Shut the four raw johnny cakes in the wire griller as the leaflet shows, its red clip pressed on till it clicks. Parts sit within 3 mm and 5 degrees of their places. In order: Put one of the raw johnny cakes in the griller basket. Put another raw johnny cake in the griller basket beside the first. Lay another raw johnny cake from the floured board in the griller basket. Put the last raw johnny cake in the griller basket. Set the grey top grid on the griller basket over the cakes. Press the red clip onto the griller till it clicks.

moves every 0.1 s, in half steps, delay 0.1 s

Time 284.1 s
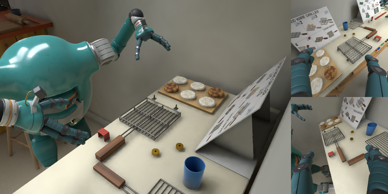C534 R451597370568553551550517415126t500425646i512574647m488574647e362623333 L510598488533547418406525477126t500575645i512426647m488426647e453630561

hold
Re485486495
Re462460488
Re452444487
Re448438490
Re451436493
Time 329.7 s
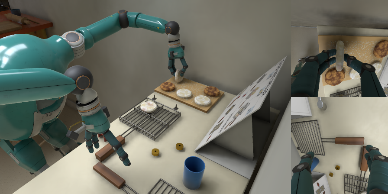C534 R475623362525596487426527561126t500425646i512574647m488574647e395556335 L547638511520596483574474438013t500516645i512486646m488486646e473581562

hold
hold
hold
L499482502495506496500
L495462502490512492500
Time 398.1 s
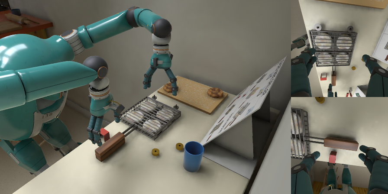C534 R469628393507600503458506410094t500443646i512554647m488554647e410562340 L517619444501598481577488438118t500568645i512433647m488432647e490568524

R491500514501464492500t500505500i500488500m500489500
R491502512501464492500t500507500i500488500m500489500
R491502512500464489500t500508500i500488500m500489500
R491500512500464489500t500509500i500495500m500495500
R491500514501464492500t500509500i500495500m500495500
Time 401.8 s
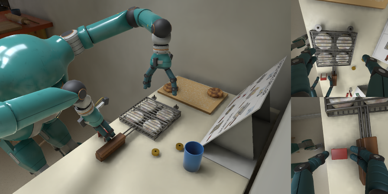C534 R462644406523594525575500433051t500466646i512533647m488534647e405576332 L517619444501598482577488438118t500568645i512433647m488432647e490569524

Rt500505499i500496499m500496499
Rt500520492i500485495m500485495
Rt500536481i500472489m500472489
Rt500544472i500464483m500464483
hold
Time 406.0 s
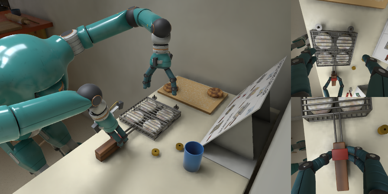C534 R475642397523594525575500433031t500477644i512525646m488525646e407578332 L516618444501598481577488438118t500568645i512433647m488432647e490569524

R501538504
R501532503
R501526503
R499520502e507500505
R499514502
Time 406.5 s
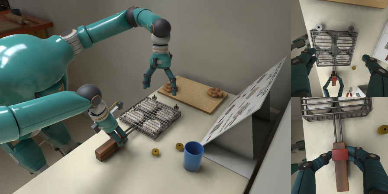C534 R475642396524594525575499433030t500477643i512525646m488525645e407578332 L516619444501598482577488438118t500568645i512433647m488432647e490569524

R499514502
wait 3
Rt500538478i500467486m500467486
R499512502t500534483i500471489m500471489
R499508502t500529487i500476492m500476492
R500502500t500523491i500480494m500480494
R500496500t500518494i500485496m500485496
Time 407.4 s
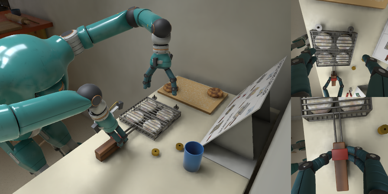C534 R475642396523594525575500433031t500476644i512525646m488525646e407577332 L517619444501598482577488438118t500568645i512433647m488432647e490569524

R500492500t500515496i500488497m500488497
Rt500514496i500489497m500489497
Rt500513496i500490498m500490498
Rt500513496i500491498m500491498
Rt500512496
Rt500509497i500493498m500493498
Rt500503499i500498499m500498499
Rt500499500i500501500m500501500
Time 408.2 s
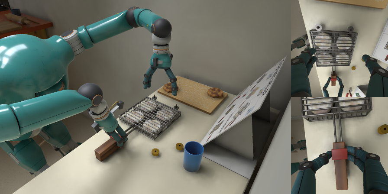C534 R475641396522594525575501434034t500475645i512525646m488526646e407577332 L517619444501598482577488438118t500568645i512433647m488432647e490569524

Rt500498500i500502500m500502500
Rt500497500i500503500m500503500
Rt500496500i500504500m500504500
Rt500488500i500512500m500512500
Rt500480500i500519500m500519500
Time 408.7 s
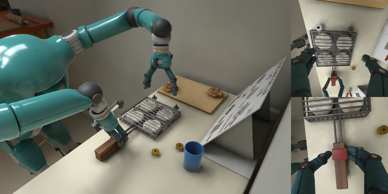C534 R475641396522594525575501433042t500470645i512529646m488530646e407576332 L517619444501598482577488438118t500568645i512433647m488432647e490569524

Rt500476500i500523500m500523500
hold
Rm500509500
hold
hold
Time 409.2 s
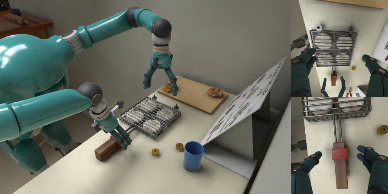C534 R475641396522594525575501433091t500445645i512553647m488554647e407576332 L517619444501598482577488438118t500568645i512433647m488432647e490569524

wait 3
R500496500
R500476500
R503454499
R513436494501506498500
R526428486501514496500
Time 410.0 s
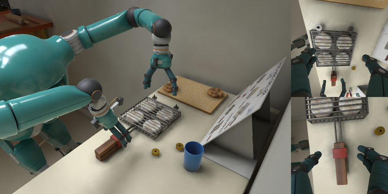C534 R475636396522594525575501433092t500445645i512554647m488554647e406575333 L517619444501598482577488438118t500568645i512433647m488432647e490569524

R545446476501524496500e505478510
R563468467502532494500e514484514
R570482464502534494500e520490516
R570484464503536492500
R570484464503536492500
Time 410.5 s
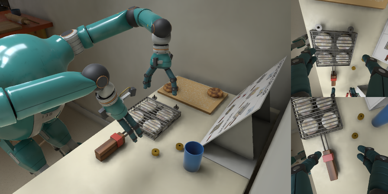C534 R490623388532592520555499416092t500445645i512554647m488554647e409570336 L517619444501598482577488438118t500568645i512433647m488432647e490569524

R572480464501536492500
R576484466501534492500
R582488468503534492500
R592494469502534494500
R596500475502530494500
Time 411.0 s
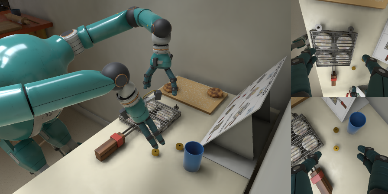C534 R509619380542590511528499404092t500445645i512554647m488554647e417570342 L517619444501598482577488438118t500568645i512433647m488432647e490569524

R597504480500528494500e560510562
R593506483500526494500e562510571
R577502487500520494500e552516563
R555504490499514496500
R528504493
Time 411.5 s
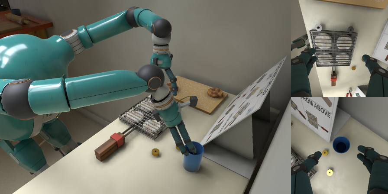C534 R535619374548588501502500400092t500445645i512554647m488554647e434575361 L517619444501598482577488438118t500568645i512433647m488432647e490568524

R509500499
hold
hold
R500520500t500507500i500496500m500497500
R501538498t500508500i500495500m500496500
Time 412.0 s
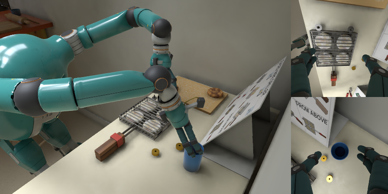C534 R537620373549587500500500400091t500445645i512554647m488554647e435576362 L517619444501598482577488438118t500568645i512433647m488432647e490569524

R501548498t500506500i500495500m500496500
R504546499t500502500i500495500m500496500
R506544500m500496500
R506540500m500496500
R506536500i500497500
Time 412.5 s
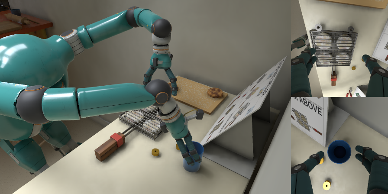C534 R538631373548587500500500400079t500452645i512547646m488549647e436581361 L517619444501598482577488438118t500568645i512433647m488432647e490569524

R506532500t500513500i500488500m500489500
R504520499t500503500i500497500m500497500
Rt500499500i500502500m500501500
Ri500506500
hold
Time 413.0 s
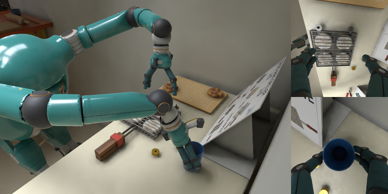C534 R539637373548587500500500400069t500456645i512542647m488542647e437584362 L517619444501598482577488438118t500568645i512433647m488432647e490569524

Rt500505500i500495500m500496500
Rt500512500i500488500m500488500
Rt500512500i500488500
Rt500512500i500488500m500488500
Rt500502500i500498500m500498500
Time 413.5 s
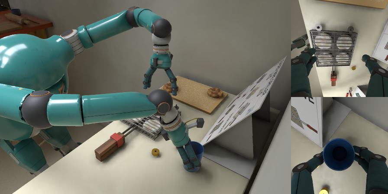C534 R539637373548587500500500400057t500462646i512536647m488537647e437584362 L517619444501598482577488438118t500568645i512433647m488432647e490569524

Rt500504499i500497499m500497499
Rt500505499
Rt500507499i500495499m500496499
hold
hold
R497486490
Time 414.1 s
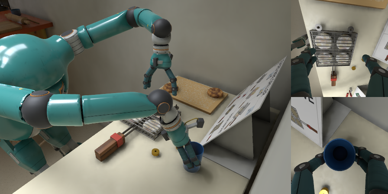C534 R539637373548587500500500400053t500465646i512534646m488534647e437584362 L517619444501598482577488438118t500568645i512433647m488432647e490569524

R496474475
R494478453
R490494439
R488506438
R491510448
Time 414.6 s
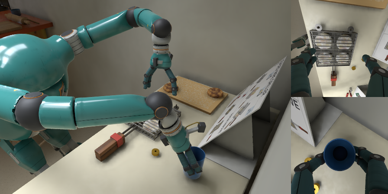C534 R538634362548587500500500400052t500465646i512534646m488534647e435583358 L517619444501598481577488438118t500568645i512433647m488432647e490569524

R496516471
R499518491
R500514500
hold
hold
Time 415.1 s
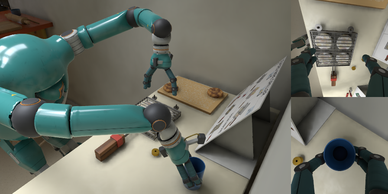C534 R537637357549587500500500400052t500465646i512534646m488534647e433586356 L517619444501598482577488438118t500568645i512433647m488432647e490569524

Rt500504499i500496500
Rt500501500i500499500m500499500
Rt500499500i500501500m500501500
Rt500498500i500502500m500502500
Rt500497500i500504500m500504500
Rt500496500i500505500m500505500
Rt500488500i500512500m500512500
Rt500485500i500514500m500514500
Rt500488500
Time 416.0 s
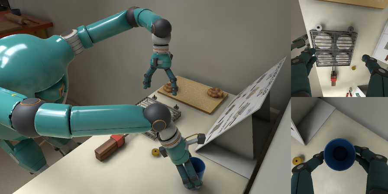C534 R537637357548587500500500400070t500456646i512543647m488543647e434586356 L517619444501598482577488438118t500568645i512433647m488432647e490569524

hold
hold
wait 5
R500496500
R496476501
R492450499
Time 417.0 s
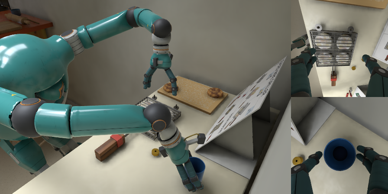C534 R537637357548587500500500400087t500447646i512552647m488551647e434586356 L517619444501598482577488438118t500568645i512433647m488432647e490569524

R487430500
R482422502
R466424505501500503500
R446432508501500504500
R422450510500500506500e440448453
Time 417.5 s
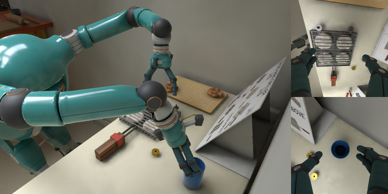C534 R532620358548588500500500400087t500447646i512552647m488551647e429576353 L517619444501598481577488438118t500568645i512433647m488432647e490569524

R402466513501500509500
R392476516500500511500
R394476517500500511500
R398478516500500511500
R401478515502500511500
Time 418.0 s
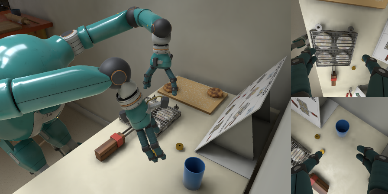C534 R506610361542591500500499400087t500447646i512552647m488551647e411565339 L517619444501598481577488438118t500568645i512433647m488432647e490569524

R421482514501500509500
R445488510500500506500
R473494505
R491500501
hold
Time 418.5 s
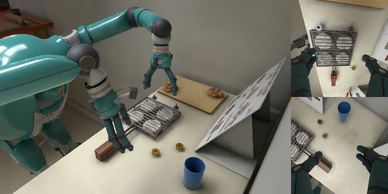C534 R488606364537593499500499400087t500447646i512552647m488551647e399562334 L517619444501598481577488438118t500568645i512433647m488432647e490569524

hold
hold
hold
hold
hold
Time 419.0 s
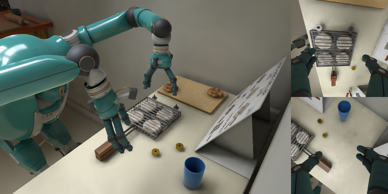C534 R488606364536593500500500400087t500447646i512552647m488551647e399562334 L517619444501598482577488438118t500568645i512433647m488432647e490569524

hold
hold
hold
hold
hold
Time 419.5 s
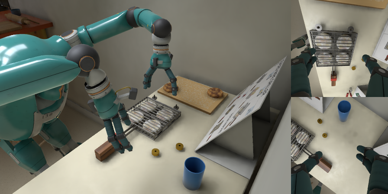C534 R488606364536593500500500400087t500447646i512552647m488551647e399562334 L517619444501598482577488438118t500568645i512433647m488432647e490569524

done
